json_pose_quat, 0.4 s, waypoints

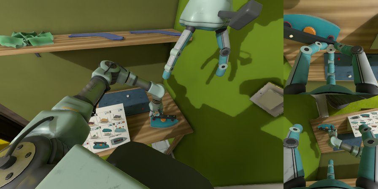R 383 24 587, 0 0 -100, 0 100 0, 142, tips 0 -82 147, 71 41 147, -71 41 147. L 503 119 117, 0 0 -100, -94 34 0, 19, tips 0 18 146, 15 -9 146, -16 -8 146. Base. Camera 100 36 715, 65 30 -70, 42 -91 0
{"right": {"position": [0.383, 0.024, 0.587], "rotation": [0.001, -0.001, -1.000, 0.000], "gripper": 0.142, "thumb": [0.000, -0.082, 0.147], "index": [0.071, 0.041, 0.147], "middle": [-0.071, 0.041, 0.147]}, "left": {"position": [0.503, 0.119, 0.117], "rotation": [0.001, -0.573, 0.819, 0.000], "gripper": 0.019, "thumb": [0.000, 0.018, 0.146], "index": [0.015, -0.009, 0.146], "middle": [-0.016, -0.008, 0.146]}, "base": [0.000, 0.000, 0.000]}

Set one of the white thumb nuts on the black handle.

{"left": {"position": [0.504, 0.119, 0.116], "rotation": [-0.001, -0.088, 0.996, -0.001], "gripper": 0.004, "thumb": [0.000, 0.011, 0.143], "index": [0.006, -0.004, 0.142], "middle": [-0.006, -0.003, 0.141]}}
